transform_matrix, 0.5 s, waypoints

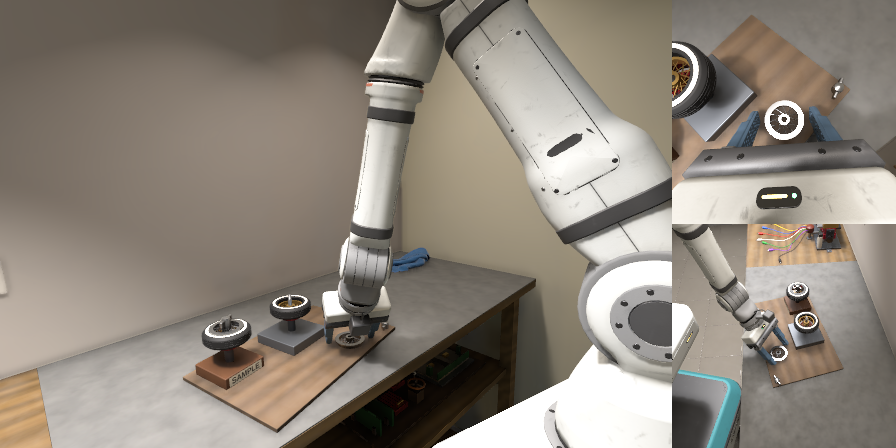R 479 104 26, 57 -17 -81, -28 -96 0, 71. Camera -98 412 362, 88 -44 -18, -45 -89 -4
matrix: 0.773 -0.282 0.568 0.479 -0.228 -0.960 -0.166 0.104 0.592 -0.001 -0.806 0.026; gripper: 0.071

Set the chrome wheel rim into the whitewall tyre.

matrix: 0.773 -0.281 0.568 0.479 -0.227 -0.960 -0.166 0.104 0.592 -0.001 -0.806 0.026; gripper: 0.052
